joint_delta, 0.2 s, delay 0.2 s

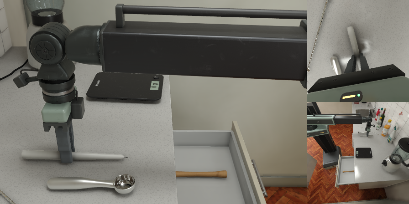R joints -72 333 0 -90 -5, 315 810 929, 0 0 -100, 97 -23 0, 16. Torso joints 686. Camera -339 771 1418, 85 -20 -49, -23 -97 1

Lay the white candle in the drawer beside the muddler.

R500500500500500492 T547
